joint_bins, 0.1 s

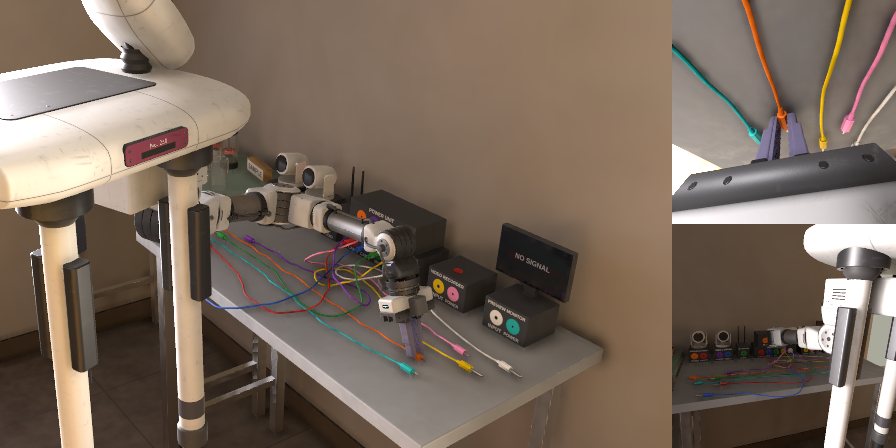R joints -1 78 89 113 -79 -74 0, 467 -453 869, -13 -35 -93, 94 -35 0, 12. Torso joints 641. Base. Camera -817 -965 1729, 80 45 -40, 51 -86 6

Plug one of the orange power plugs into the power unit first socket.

128 130 124 129 127 125 122 0 128 128 128 128
